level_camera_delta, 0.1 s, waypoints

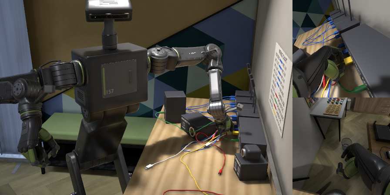R -270 505 841, 55 84 1, -33 22 -92, 8, tips 18 31 106, 18 64 108, 6 44 74, -10 40 66, -21 39 60. L 418 767 1530, 31 95 -4, -20 2 -98, 0, tips 19 -37 105, 25 -51 108, 7 -43 69, -10 -40 61, -21 -40 55. Base. Camera 794, 0 35 94, 100 0 0

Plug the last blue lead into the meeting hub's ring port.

R501500499500501501499t500500500i500500499m500500500r500500500l501500499 L503499496499500499500t499492496i496506495m500500497r500500496l500499498 B500500500
